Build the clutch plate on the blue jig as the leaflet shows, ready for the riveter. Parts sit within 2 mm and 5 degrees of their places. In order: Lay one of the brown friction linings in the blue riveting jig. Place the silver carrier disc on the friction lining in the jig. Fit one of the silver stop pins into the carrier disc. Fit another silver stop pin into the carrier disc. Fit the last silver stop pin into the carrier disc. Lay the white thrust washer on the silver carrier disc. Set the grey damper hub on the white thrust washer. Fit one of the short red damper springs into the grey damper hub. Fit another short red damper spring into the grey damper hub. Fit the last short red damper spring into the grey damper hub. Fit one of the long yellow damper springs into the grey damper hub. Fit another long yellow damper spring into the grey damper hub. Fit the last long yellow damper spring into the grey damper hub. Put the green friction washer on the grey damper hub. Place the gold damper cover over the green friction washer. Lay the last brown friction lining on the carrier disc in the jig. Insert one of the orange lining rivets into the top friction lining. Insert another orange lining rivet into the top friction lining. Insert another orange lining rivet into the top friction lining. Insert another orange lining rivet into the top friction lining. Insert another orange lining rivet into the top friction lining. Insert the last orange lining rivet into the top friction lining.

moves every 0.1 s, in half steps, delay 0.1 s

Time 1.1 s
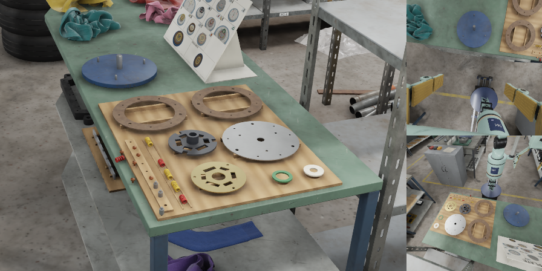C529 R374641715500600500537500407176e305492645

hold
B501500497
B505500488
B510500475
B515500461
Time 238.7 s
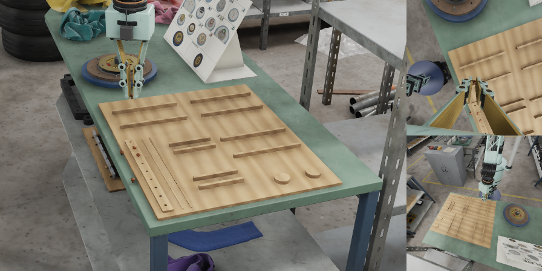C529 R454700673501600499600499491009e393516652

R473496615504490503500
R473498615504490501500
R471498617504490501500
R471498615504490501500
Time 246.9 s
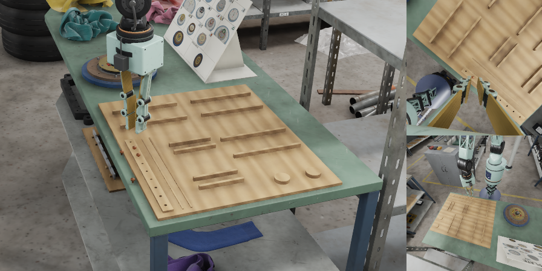C529 R463702621500600502580502440020e402516618

R509536465
R505542487
R503536496496500499500
R500520500
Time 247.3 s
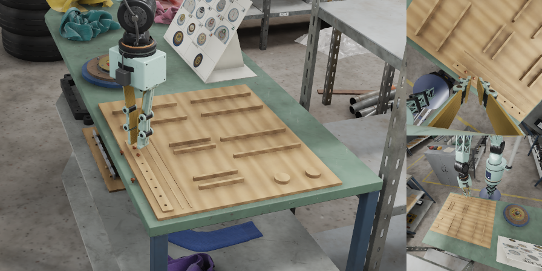C529 R464709615500600501578501438020e407520613

hold
hold
hold
hold
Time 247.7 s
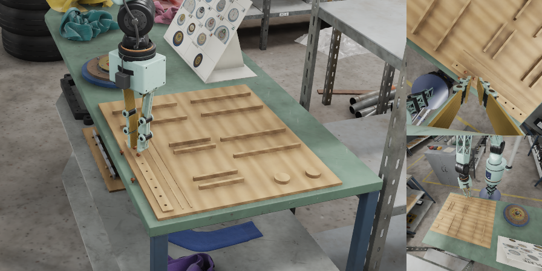C529 R464711615500600500578500437020e408522613

R502508502
R501516504
R499524504
R499528504
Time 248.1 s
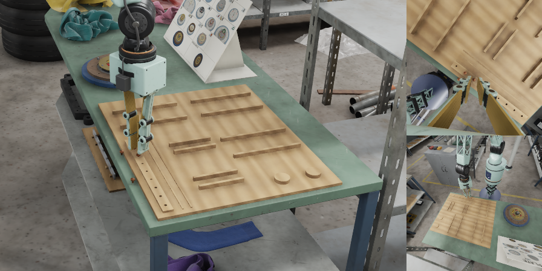C529 R464713615500600500578500438020e410523614

R500524502
R500518500
hold
R500502500
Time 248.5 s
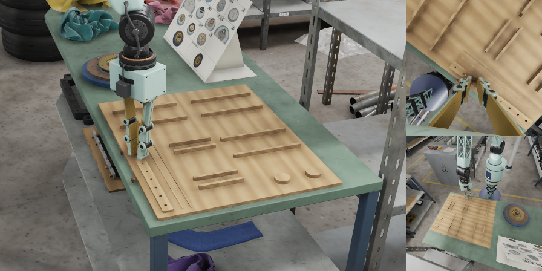C529 R464717615500600500578500438020e413526614

hold
hold
R500500500500500500480
R500500500
hold
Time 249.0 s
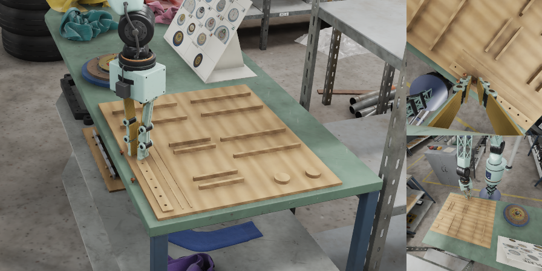C529 R464717615500600500578500438016e413526614

hold
hold
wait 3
R500486500
R500470500
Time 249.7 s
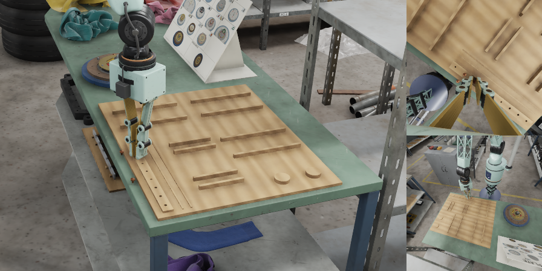C529 R464717615500600500578500438009e413526614

R499448504500502500500
R500438512
R498442528500506502500
R499458549500510502500
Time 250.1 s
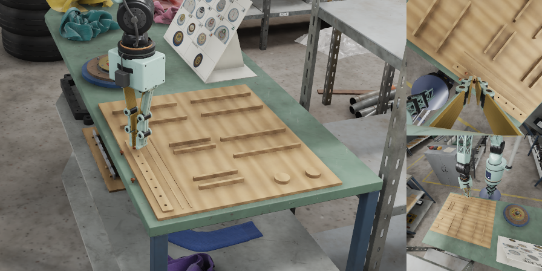C529 R464708616501600500578499437009e406520615

R498478573500514502500
R495490595502516502500
R495496607502520500500
R494496611502520500500
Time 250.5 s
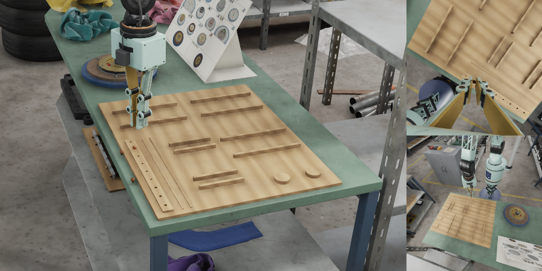C529 R464702630500600499571499430009e402517624

R494496613504520501500
R494496613504520501500
R494498613504522501500
R494496613504522499500
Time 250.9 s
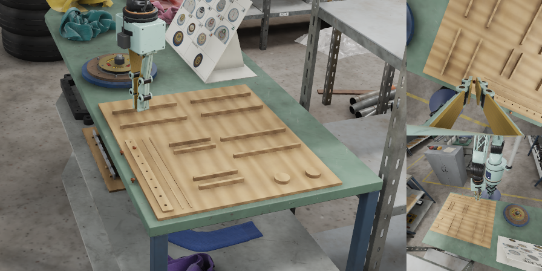C529 R463701656500600498558499419009e399518641

R496496611504522499500
R496496611504520501500
R496496611504520501500
R494496613504522501500
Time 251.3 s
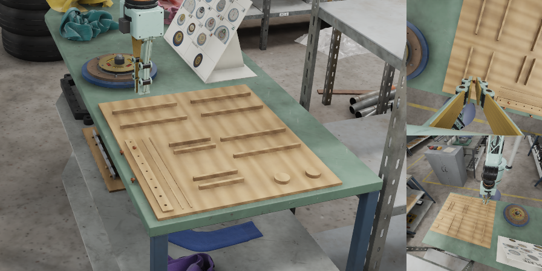C529 R462700676500600498547498412009e398520651

R494496613504522499500
R496498613504520499500
R496498611504520499500
R496496611504522501500
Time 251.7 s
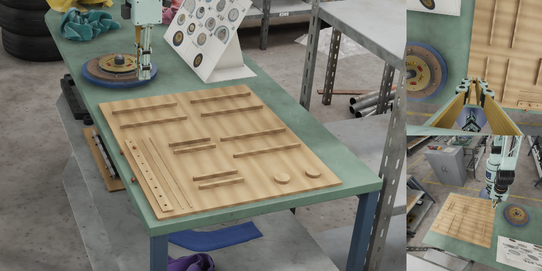C529 R461699699500600498533498406009e396523664

R494496613504522501500
R494498613504520499500
R496498611504520499500
R497498607504520499500
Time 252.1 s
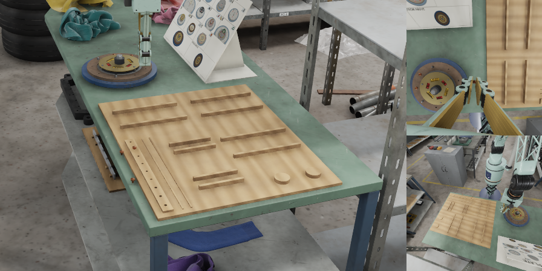C529 R460698722500600498518498402009e394528677

R497502595504518501500
R497510579504514499500
R500528553504510499500
R500544531504506499500
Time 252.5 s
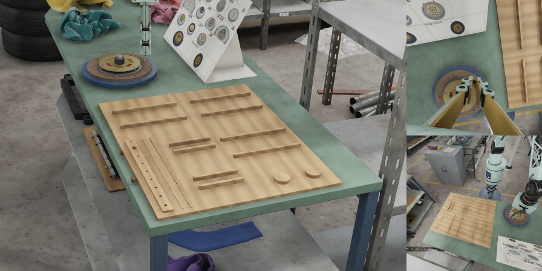C529 R459698742499600498505498400009e393534688

R500546512
R500538502
R500520498
hold
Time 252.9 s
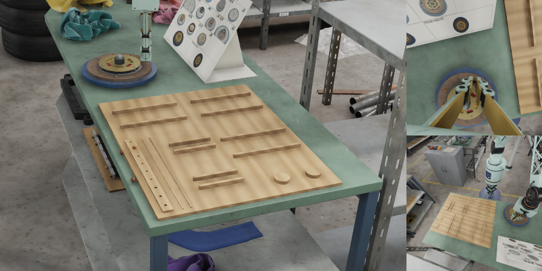C529 R459707746500600500502500400009e395539692

R500500500
hold
hold
hold
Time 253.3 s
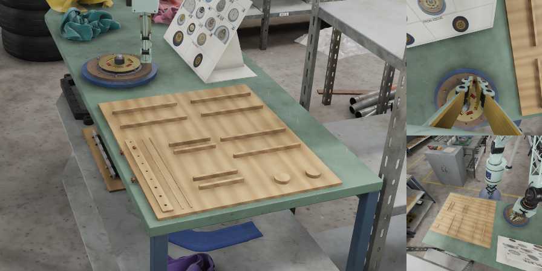C529 R459708746500600500502500400009e395539692

hold
R500508500
R498518500498500500500
R498522500
R498520502
R500514502
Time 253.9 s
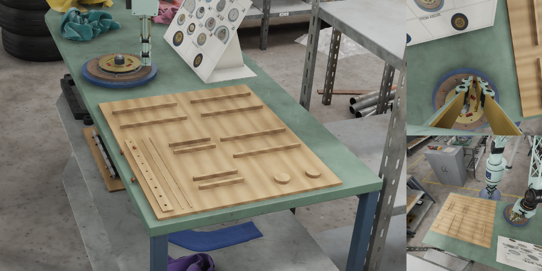C529 R459711746500600499502499400009e396541693

R500514500
R500512500
R500510500
R500506500
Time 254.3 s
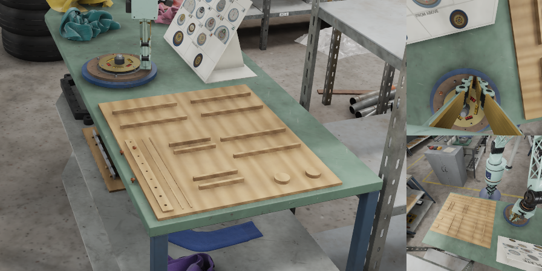C529 R458714746500600499502499400009e397543695

hold
hold
R500502500500500500510
R500502500500500500506
hold
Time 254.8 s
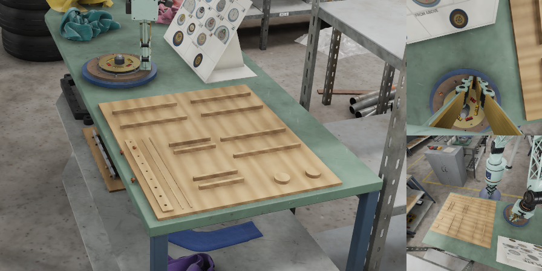C529 R458714746500600500502500400011e397543694

hold
hold
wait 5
R500488498500500500505
R501470496
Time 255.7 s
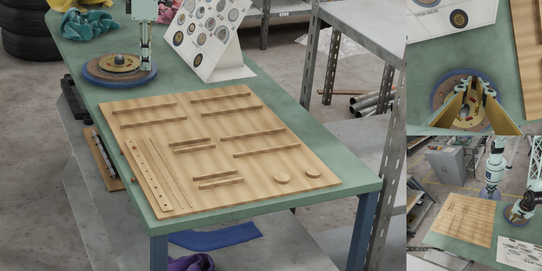C529 R458714746500600500502500400016e397542694

R500444488
R501430476
R501436451
R502454427
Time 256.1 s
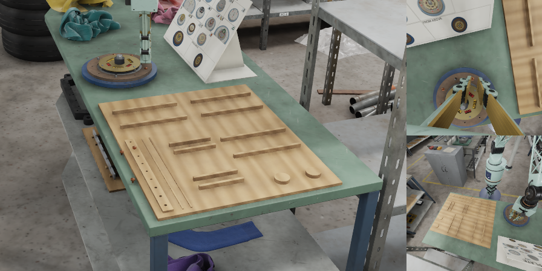C529 R459704744501600500503500400020e394536690

R503480405
R501494390
R503504382
R503504380
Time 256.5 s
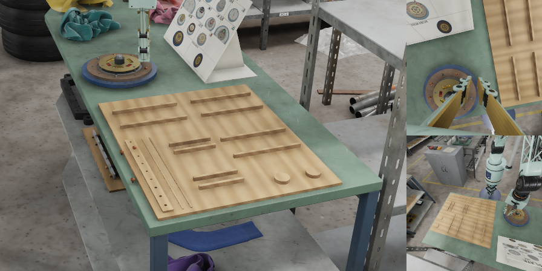C529 R459698726501600501502501400020e393527678

R503504380
R503504380
R501506380
R501504380
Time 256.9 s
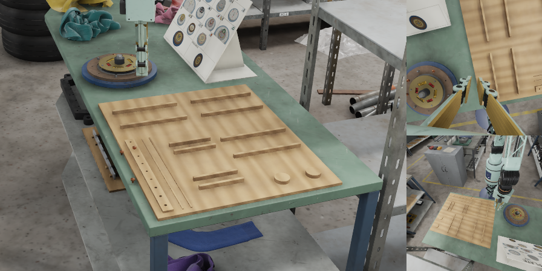C529 R459699701501600502502502400020e395522664

R503504380
R503506380
R503506382
R503504382
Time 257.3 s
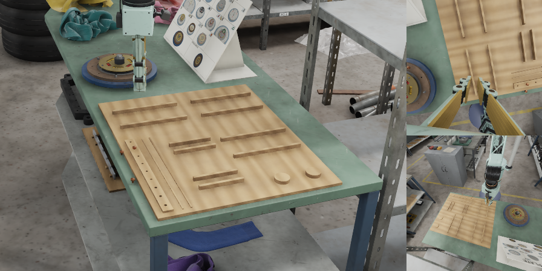C529 R460700677500600502503502400020e397519650

R503504380
R503506380
R503506380
R503506382
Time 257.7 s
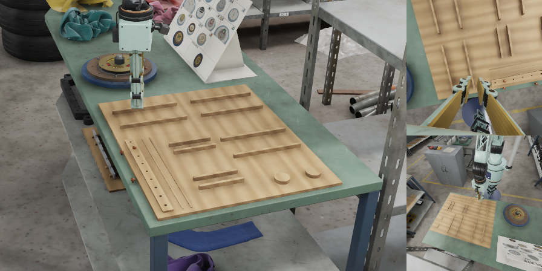C529 R460701652500600502502502400020e399516636

R503506391
R503508405
R501520431
R500534457
